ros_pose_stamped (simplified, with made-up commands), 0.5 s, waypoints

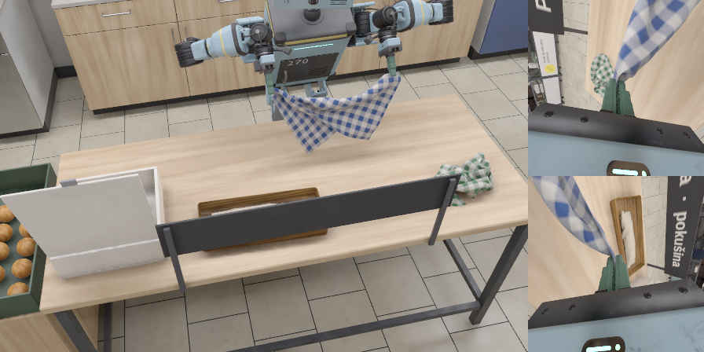R 503 -255 310, 67 0 -74, 74 0 67, 2. L 504 212 308, 66 0 -75, -75 1 -66, 2. Base. Camera 1962 -539 1386, -69 12 -71, 20 98 -3
right_pose: {position: {x: 0.5030, y: -0.2546, z: 0.3097}, orientation: {x: 0.661, y: 0.659, z: 0.256, w: 0.251}}
right_gripper: {position: 0.0018}
left_pose: {position: {x: 0.5039, y: 0.2118, z: 0.3083}, orientation: {x: -0.658, y: 0.664, z: -0.249, w: 0.254}}
left_gripper: {position: 0.0025}
base: {forward: 0.0000, left: 0.0000, turn_left: 0.000}

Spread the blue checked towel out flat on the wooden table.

right_pose: {position: {x: 0.5025, y: -0.2544, z: 0.3102}, orientation: {x: 0.661, y: 0.659, z: 0.257, w: 0.252}}
right_gripper: {position: 0.0000}
left_pose: {position: {x: 0.5033, y: 0.2120, z: 0.3086}, orientation: {x: -0.658, y: 0.664, z: -0.250, w: 0.254}}
left_gripper: {position: 0.0000}
base: {forward: -0.0009, left: -0.0832, turn_left: 0.002}
